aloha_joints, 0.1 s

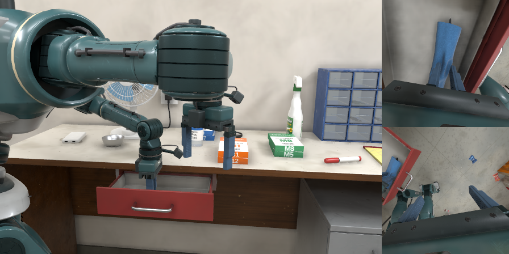R joints 79 92 -82 133 -91 88 -139, 298 -357 238, 0 0 -100, 0 -100 0, 110. L joints 63 1 -97 82 64 -79 32, 365 -78 38, 0 -1 -100, -81 -59 1, 22. Torso joints 374. Base. Camera -247 -827 469, 71 67 -22, 69 -72 1
[1.095, 0.015, -1.700, 1.430, 1.114, -1.379, 0.553, 0.20, 1.386, 1.606, -1.425, 2.323, -1.593, 1.538, -2.423, 1.00, 0.374, 0.000, 0.000, 0.000]

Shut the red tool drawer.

[1.111, 0.015, -1.686, 1.444, 1.127, -1.399, 0.557, 0.20, 1.386, 1.606, -1.425, 2.323, -1.594, 1.538, -2.423, 1.00, 0.374, 0.000, 0.000, 0.000]
